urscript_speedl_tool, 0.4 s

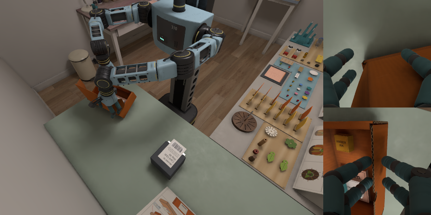R -299 638 652, -1 100 -3, 48 3 88, 13, tips 19 -15 131, 19 14 131, -19 16 131, -19 -14 131. L -259 623 442, -18 98 2, -76 -16 63, 67, tips 19 42 131, 19 -41 131, -19 -41 131, -19 40 131. Base. Camera 752, 0 81 59, 100 0 0

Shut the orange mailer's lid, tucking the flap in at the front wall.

speedl(in_tool([0.000, -0.002, 0.003, 0.00, 0.00, 0.00]), a=5) # right
rq_move(255) # right
set_thumb([0.000, 0.012, 0.000]) # right
set_index([0.000, -0.014, 0.000]) # right
set_middle([0.000, -0.011, 0.000]) # right
set_ring([0.000, 0.014, 0.000]) # right
speedl(in_tool([0.000, 0.000, 0.000, 0.00, 0.00, 0.00]), a=5) # left
rq_move(100) # left
set_thumb([0.000, 0.000, 0.000]) # left
set_index([0.000, 0.000, 0.000]) # left
set_middle([0.000, 0.000, 0.000]) # left
set_ring([0.000, 0.000, 0.000]) # left
set_base([0.000, 0.000, 0.000])
